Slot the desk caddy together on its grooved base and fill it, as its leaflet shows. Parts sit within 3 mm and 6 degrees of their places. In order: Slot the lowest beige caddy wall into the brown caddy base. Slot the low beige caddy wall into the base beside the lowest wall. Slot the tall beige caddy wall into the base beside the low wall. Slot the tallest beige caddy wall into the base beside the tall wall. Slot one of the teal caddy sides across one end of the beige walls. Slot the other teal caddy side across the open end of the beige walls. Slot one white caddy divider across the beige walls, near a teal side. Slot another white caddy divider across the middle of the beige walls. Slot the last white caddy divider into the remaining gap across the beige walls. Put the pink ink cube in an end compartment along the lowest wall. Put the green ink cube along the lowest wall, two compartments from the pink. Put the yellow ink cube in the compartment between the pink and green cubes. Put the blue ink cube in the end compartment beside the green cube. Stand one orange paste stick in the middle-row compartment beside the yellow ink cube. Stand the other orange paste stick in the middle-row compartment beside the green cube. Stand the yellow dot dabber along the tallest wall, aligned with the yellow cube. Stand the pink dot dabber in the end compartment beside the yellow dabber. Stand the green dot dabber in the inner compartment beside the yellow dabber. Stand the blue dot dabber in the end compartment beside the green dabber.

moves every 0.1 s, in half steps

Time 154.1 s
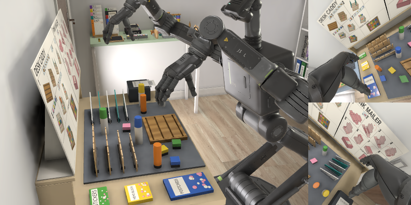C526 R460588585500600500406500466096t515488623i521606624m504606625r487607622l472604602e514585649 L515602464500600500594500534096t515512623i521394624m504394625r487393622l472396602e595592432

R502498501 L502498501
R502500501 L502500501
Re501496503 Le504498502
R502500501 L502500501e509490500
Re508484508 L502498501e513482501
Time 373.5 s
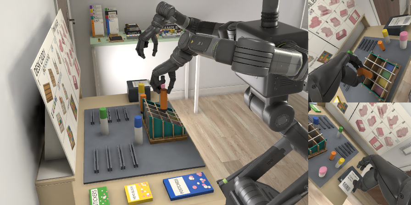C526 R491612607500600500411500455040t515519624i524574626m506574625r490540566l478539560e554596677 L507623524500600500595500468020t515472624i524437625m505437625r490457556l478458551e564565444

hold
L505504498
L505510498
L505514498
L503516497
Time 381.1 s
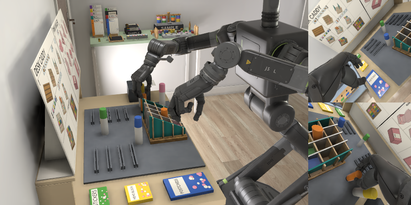C526 R484646567500600500425500434020t515527624i524562626m506563625r490540559l479539554e534615653 L522612450500600500600500494036t515479625i524428625m507428626r490460566l478461559e617581417

R499454502
R501436503
R504428502r500501499l500501498
R502432501
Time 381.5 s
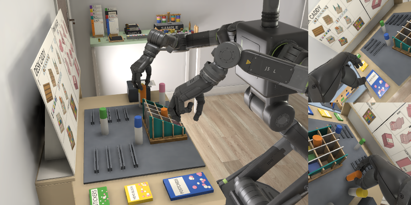C526 R484634567500600500425500434020t515527624i524562626m506563625r490541557l478541552e532611652 L522612450500600500600500494036t515479625i524428625m507428626r490460566l478461559e617581417

R502446501e487470494
R501460503r499501499l500501500 Le504494502
R503460497
R509444489
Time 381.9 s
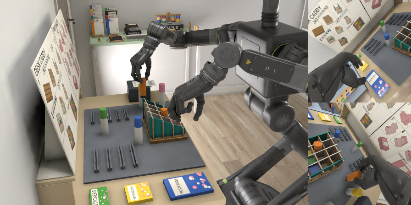C526 R485626566500600500425500434020t515527624i524562626m506563625r490542556l478542551e530606651 L522612450500600500600500494036t515479625i524428625m507428626r490460566l478461559e617580417

R522430470
R537434446
R551456424
R560474408
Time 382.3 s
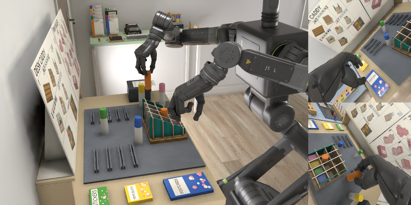C526 R492615554500600500425500434020t515527624i524562626m506563625r490542556l478542551e524601643 L522612450500600500600500494036t515479625i524428625m507428626r490460566l478461559e617580417

R563492406
R563500407
R557508420e479492428
R542512440
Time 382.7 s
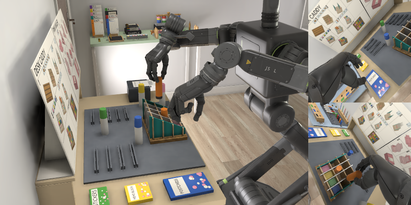C526 R503616537500600500425500434020t515527624i524562626m506563625r490542556l478542551e519600627 L522612450500600500600500494036t515479625i524428625m507428626r490460566l478461559e617580417

R526516466
R512520488
R504524500
R500526504
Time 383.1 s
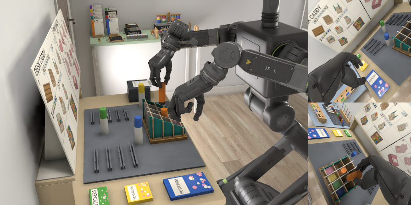C526 R505620533500600500425500434020t515527624i524562626m506563625r490542556l478542551e518601623 L522612450500600500600500494036t515479625i524428625m507428626r490460566l478461559e617580417

R501520503
R502510501
hold
hold
hold
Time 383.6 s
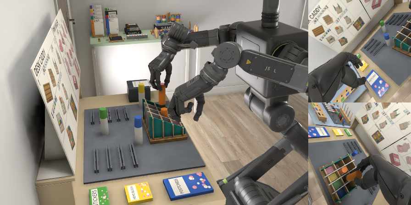C526 R505623533500600500425500434020t515527624i524562626m506563625r490542556l478542551e518603624 L522612450500600500600500494036t515479625i524428625m507428626r490460566l478461559e617580417

R502502501
R502506501497500501500
R502512501
R501516503
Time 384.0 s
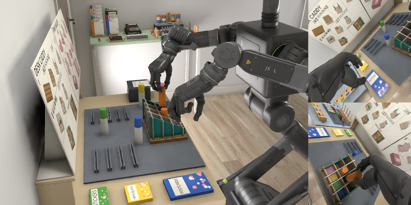C526 R505624533500600499425499434020t515527624i524562626m506563625r490542556l478542551e519604624 L522612450500600500600500494036t515479625i524428625m507428626r490460566l478461559e617580417

R501526503
R501536503
R502548501
R501554503t504522493r500501500
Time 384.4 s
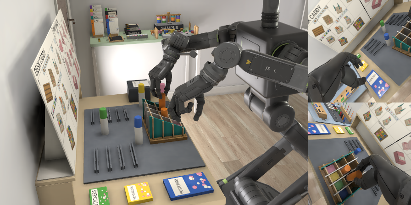C526 R505633533500600499425499434020t515527624i524562626m506563625r490542556l478542551e520609625 L522612450500600500600500494036t515479625i524428625m507428626r490460566l478461559e617580417

R503556503
R503554503
R502538501
R501522503500500500500t502517495i498491497m500492497
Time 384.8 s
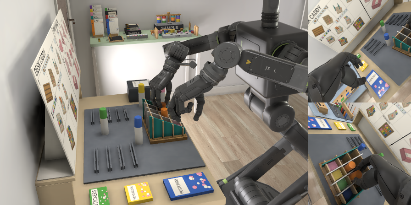C526 R505642533500600499425499434020t516527624i524562626m506562625r490543556l478542551e522615627 L522612450500600500600500494036t515479625i524428625m507428626r490460566l478461559e617580417

R501510503t501506499i499497499m500497499
R501506503t500499500i500501500m500501500
Rt500499500i500501500m500501500
Rt500499500i500502500m500502500
Rt500498500i500502500m500502500
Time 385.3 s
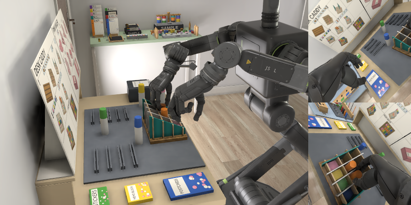C526 R505644533500600499425499434025t516525624i524564626m506565625r490543556l478542551e522616627 L522612450500600500600500494036t515479625i524428625m507428626r490460566l478461559e617580417

Rt500495500i500507500m500507500r500499501l500499501
Rt499494500i500508500m500507500r500500503l500500503
Rt499498500r500500504l500499504
Rr500499503l501498506
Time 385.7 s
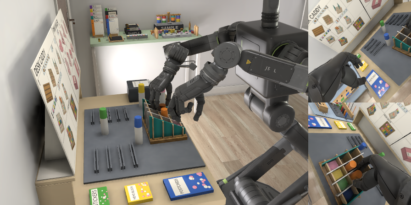C526 R505644533500600499425499434037t515520624i524572626m506572625r490542560l478541555e522616627 L522612450500600500600500494036t515479625i524428625m507428626r490460566l478461559e617580417

Rr500497504l501498504
Rr500498504l500500502
R501490503r500499503l500500502
R502480501r500500502
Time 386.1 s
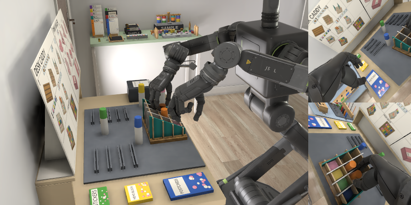C526 R505643533500600499425499434036t515521624i524573626m506572625r490540564l478540559e522615627 L522612450500600500600500494036t515479625i524428625m507428626r490460566l478461559e617580417

R501470503r500500502
R501470503l501499501
R495476515e498480510
R488484532
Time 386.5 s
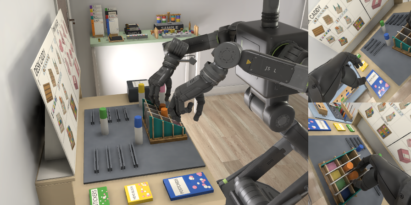C526 R504638534500600499425499434036t515521624i524573626m506572625r490540566l479539560e521613627 L522612450500600500600500494036t515479625i524428625m507428626r490460566l478461559e617580417

R475486557t500497500i500503500m500503500
R465488579
R459488593t500498500
R456488601m500501500
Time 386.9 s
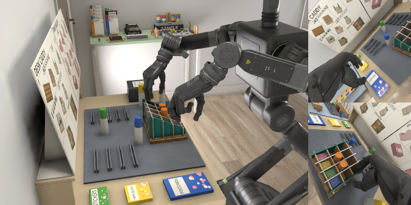C526 R498636550500600499425499434042t515518624i524576626m506575625r490540566l479539560e525611640 L522612450500600500600500494036t515479625i524428625m507428626r490460566l478461559e617580417

R452486604
R453486602503500499500
R456488601
R457490597e540478563
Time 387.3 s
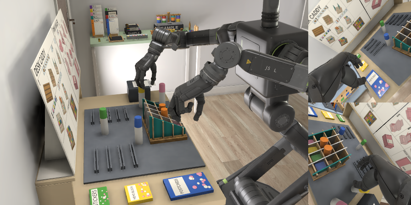C526 R489634570500600500425500434042t515518624i524576626m506575625r490540566l479539560e533608655 L522612450500600500600500494036t515479625i524428625m507428626r490460566l478461559e617580417

R460492585
R470492568
R479496548
R485498533
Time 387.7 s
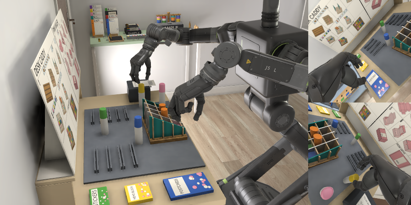C526 R483633582500600500425500434042t515518624i524576626m506575625r490540566l479539560e539605663 L522612450500600500600500494036t515479625i524428625m507428626r490460566l478461559e617580417

R491504520 L502498501
R498512510
R500514504
hold
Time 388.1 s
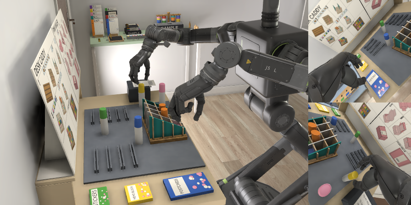C526 R482635584500600500425500434042t515518624i524576626m506575625r490540566l479539560e540605664 L522612450500600500600500494036t515479625i524428625m507428626r490460566l478461559e617580417

R502502501
hold
hold
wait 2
R500508500
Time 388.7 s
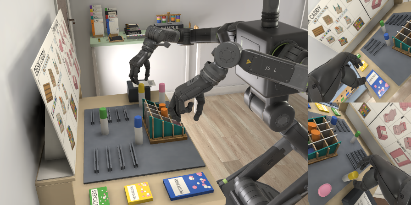C526 R482635584500600500425500434042t515518624i524576626m506575625r490540566l479539560e541606665 L522612450500600500600500494036t515479625i524428625m507428626r490460566l478461559e617580417

R498520499
R500528500
R502526501t500503500i500495500m500497500
R502520501t500505500i500493500m500495500
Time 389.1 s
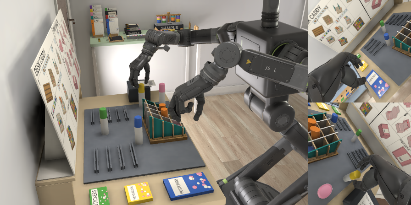C526 R482640584500600500425500434040t515519624i524574626m506574625r490540566l479539560e541607665 L522612450500600500600500494036t515479625i524428625m507428626r490460566l478461559e617580417

R501510503t500505500i500493500m500495500
Rt500505500i500493500m500495500
R502500501t500504500i500493500m500495500
Rt500504500i500493500m500495500
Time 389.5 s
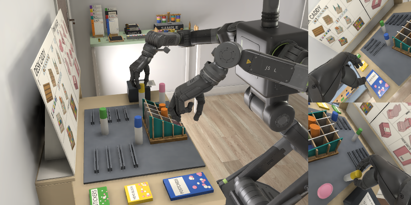C526 R482642584500600500425500434026t515525625i524565626m506568625r490540566l479539560e541608665 L522612450500600500600500494036t515479625i524428625m507428626r490460566l478461559e617580417

Rt500502500i499497499m500495500
Rt500500499m500495500
Rm500494500
Rt501507499i500496499m500498499l500500499
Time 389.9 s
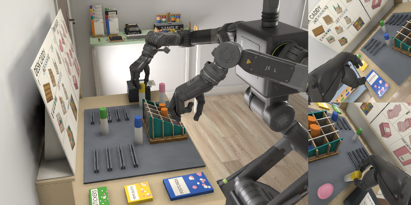C526 R482642584500600500425500434024t515524624i523563625m506562626r490540566l479539560e541608665 L522612450500600500600500494036t515479625i524428625m507428626r490460566l478461559e617580417

Rt502517496i499493498m500496497r500501498l500500498
Rt502520495i499492498m500495497r500500497l501500497
Ri499491498m499493497r500500497
Ri499490497r500500497l501501497
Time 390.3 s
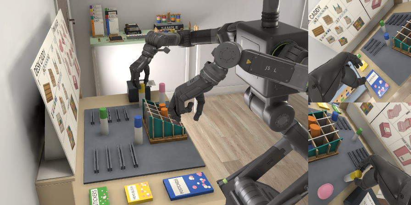C526 R482642584500600500425500434021t515527624i524563626m506563625r490540563l479539557e541608665 L522612450500600500600500494036t515479625i524428625m507428626r490460566l478461559e617580417

Rr500500497
R499496502t502518496i498489497m500492497r500500497l500500498
R499486502t502518495r500500497l500500498
R502474501t502519495l500500498
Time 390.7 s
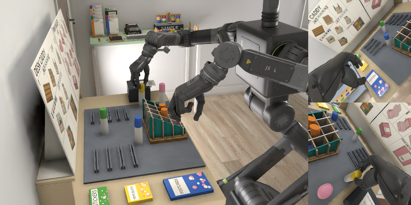C526 R482641584500600500425500434020t515527624i525563626m506562625r490540560l479539554e541608665 L522612450500600500600500494036t515479625i524428625m507428626r490460566l478461559e617580417

R502454501i497489496r500501497l500501498
R502436501t502520494m500492496l500501498
R500426500i498488496
R502432501t503521494m500491496r500501499l500501499
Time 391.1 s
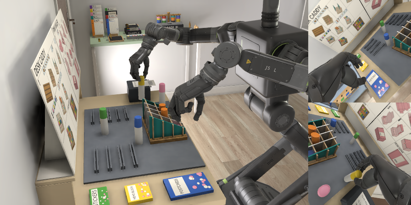C526 R482630584500600500425500434020t514527624i524563626m506562625r490541557l478541552e539604664 L522612450500600500600500494036t515479625i524428625m507428626r490460566l478461559e617580417

R502446501t503523493i498487496
R502460501r499502499
R502460495i497487495
R504444486e482474486
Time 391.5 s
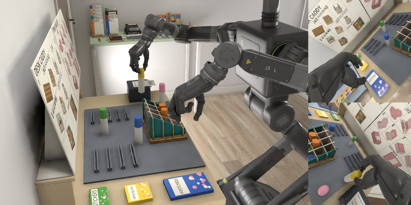C526 R482621583500600500425500434020t514527624i524563626m506562625r490543556l478541551e537601662 L522612450500600500600500494036t515479625i524428625m507428626r490460566l478461559e617580417

R511432465
R518438440
R525456415
R527474398
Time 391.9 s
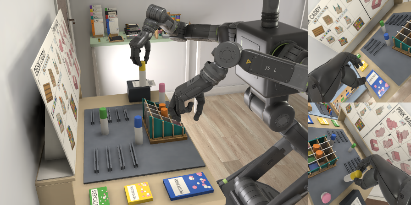C526 R484610573500600500425500434020t514527624i524563626m506562625r490543556l478541551e530596654 L522612450500600500600500494036t515479625i524428625m507428626r490460566l478461559e617580417

R531490389
R532498387
R532502387
R531500389e468486409
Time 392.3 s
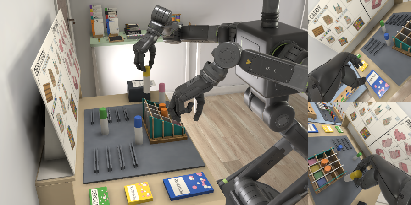C526 R490609550500600500425501434020t514527624i524563626m506562625r490543556l478541551e521594636 L522612450500600500600500494036t515479625i524428625m507428626r490460566l478461559e617580417

R531500396
R530498402
R525500419
R518500440
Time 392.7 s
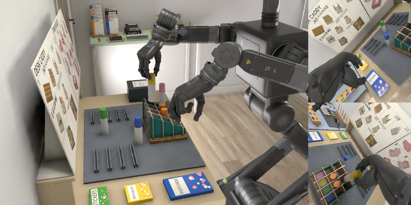C526 R495610530501600501425501434020t514527624i524563626m506562625r490543556l478541551e517592619 L522612450500600500600500494036t515479625i524428625m507428626r490460566l478461559e617580417

R513500460
R511500470
R509502475
R506506485
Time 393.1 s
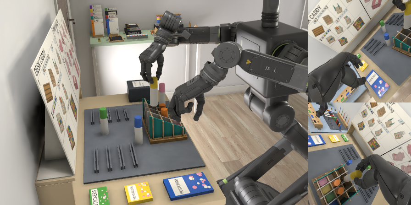C526 R497610523500600500425501434020t514527624i524563626m506562625r490543556l478541551e516592612 L522612450500600500600500494036t515479625i524428625m507428626r490460566l478461559e617580417

R504508495
hold
hold
hold
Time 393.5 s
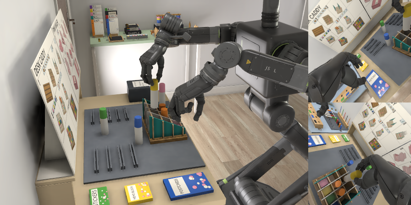C526 R497612522500600500425500434020t514527624i524563626m506562625r490543556l478541551e516592612 L522612450500600500600500494036t515479625i524428625m507428626r490460566l478461559e617580417

hold
R502502501498500499500
R500506500
R499512502498500499500
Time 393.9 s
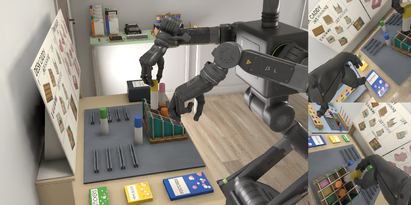C526 R497613521501600499425500434020t514527624i524563626m506562625r490543556l478541551e516593612 L522612450500600500600500494036t515479625i524428625m507428626r490460566l478461559e617580417

R501516503
R503526503
R501536503
R501548503
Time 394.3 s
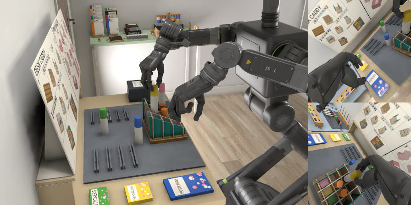C526 R497619521501600499425500434020t514527624i524563626m506562625r490543556l478541551e516596613 L522612450500600500600500494036t515479625i524428625m507428626r490460566l478461559e617580417

R501554503e504528511
R504558502e504528511
R501558503
R501554503
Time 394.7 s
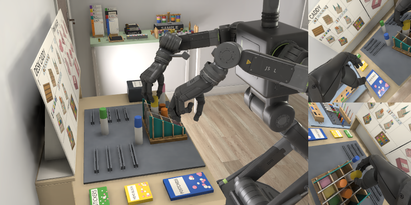C526 R497631521501600499425500434020t514527624i524563626m506562625r490543556l478541551e517602615 L522612450500600500600500494036t515479625i524428625m507428626r490460566l478461559e617580417

R501546503
R502532501
R501520503t503518495i498490497m500493497
R501510503t501506499i499497499m500498499
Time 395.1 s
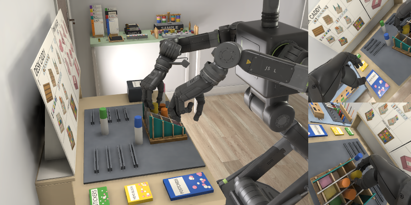C526 R497637521501600499425500434021t515527624i524563626m506562625r490543556l478541551e518607616 L522612450500600500600500494036t515479625i524428625m507428626r490460566l478461559e617580417

Rt500499500i500501500m500501500
Rt500499500i500501500m500501500
Rt500498500i500501500m500502500
R502500501t500498500i500502500m500502500
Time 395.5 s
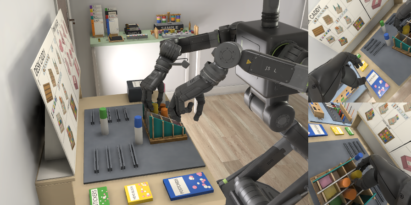C526 R497638521501600499425500434025t514524625i524565626m506565625r490543556l478541551e518607616 L522612450500600500600500494036t515479625i524428625m507428626r490460566l478461559e617580417

Rt500495500i500507500m500507500r500499501l500499501
Rt500494500i500508500m500508500r500497503l500499504
Rt501497500r500498506l500499503
Rm500503500l501499506
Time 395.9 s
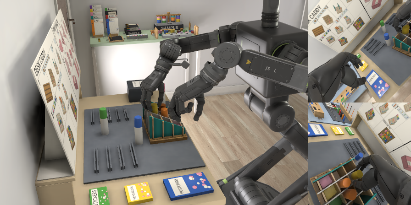C526 R497638521501600499425500434038t515520624i524573626m506573625r490540561l478540555e518607616 L522612450500600500600500494036t515479625i524428625m507428626r490460566l478461559e617580417

hold
Rr500500502l501499504
R500496504r500500502
Rr500500502
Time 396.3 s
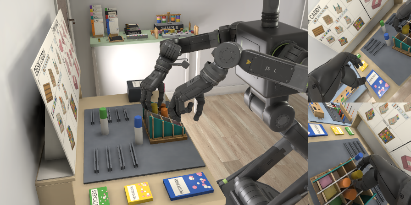C526 R497638521501600499425500434038t515520624i524573626m506573625r490540564l479539559e518607616 L522612450500600500600500494036t515479625i524428625m507428626r490460566l478461559e617580417

R499496506t500506500i500493500m500495500r500500503
Rr500500502
Rt500505500i500493499m500495500
Rt500505500i500493499m500495500
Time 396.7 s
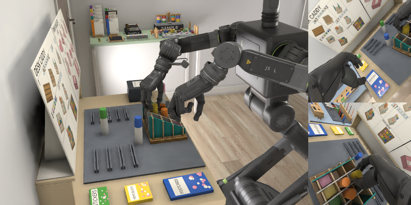C526 R497638522501600499425500434026t515526625i524566625m506568625r490540566l479539560e518607616 L522612450500600500600500494036t515479625i524428625m507428626r490460566l478461559e617580417

Rt500504500m500495500
Rt500499500i499500500m500495500
Ri499501500m500495500
Rt501508498i499497499m500499499
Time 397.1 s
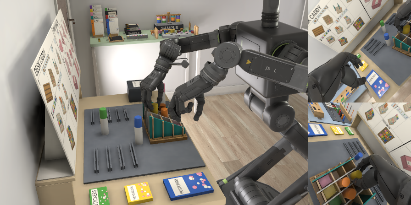C526 R497638522501600499425500434024t515524625i524565625m506563626r490540566l479539560e518607616 L522612450500600500600500494036t515479625i524428625m507428626r490460566l478461559e617580417

Rt501518496i499492498m500496498r500500497l500501498
Rt501517496l501500497
Rt501516496i499491498m500494497r500500497l501501497
Rt501516495i499490497m499493497r500500497l501501497
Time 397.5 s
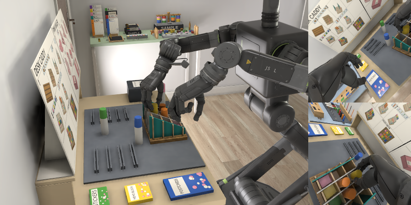C526 R497638522501600499425500434021t515528624i524564626m507564625r490540563l479540556e518607616 L522612450500600500600500494036t515479625i524428625m507428626r490460566l478461559e617580417

Rt502517495r500500497
Rm499493497r500500497l500500498
Rt502518495i498490497m500492497r500501497l500500498
Rl500500498
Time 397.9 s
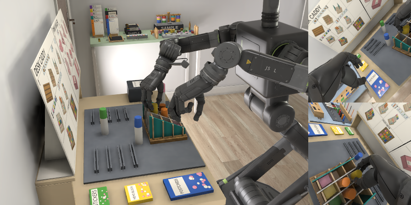C526 R497638522501600499425500434021t515528624i524564625m506563625r490541559l479540553e518607616 L522612450500600500600500494036t515479625i524428625m507428626r490460566l478461559e617580417

Rr500501498l500501498
Rt502519494i498489497r500501498l500501498
Rt502520494
Rr500501499l500501499
Ri498488496m500492496r500501499
Rt503521493m500491496r499501499
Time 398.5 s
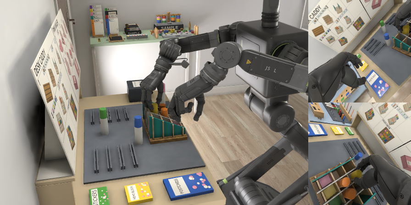C526 R497638522501600499425500434020t515528624i524564626m506563625r490542556l478542551e518607616 L522612450500600500600500494036t515479625i524428625m507428626r490460566l478461559e617580417

R502494501
R502492501t503522493i498488496
R504488502i498487496r500501500
R505486502t502523493
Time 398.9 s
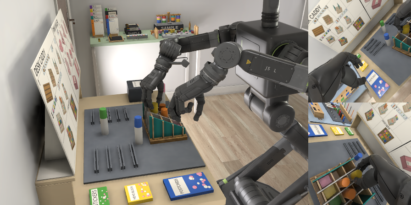C526 R497637522501600499425500434020t515528624i524564626m506563625r490543556l478542551e518607616 L522612450500600500600500494036t515479625i524428625m507428626r490460566l478461559e617580417

hold
R504494502
hold
hold
R501502503496500498500
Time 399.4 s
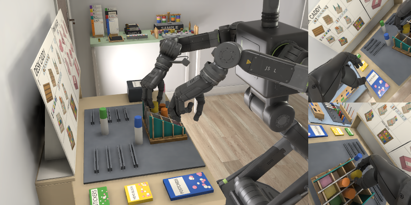C526 R497636522501600499425500434020t515528624i524564626m506563625r490543556l478542551e518606616 L522612450500600500600500494036t515479625i524428625m507428626r490460566l478461559e617580417

R500504504495500498500
R500506504
R501504503t502517495i498490497m500493497
R501504503t501506499i499497499m500498499
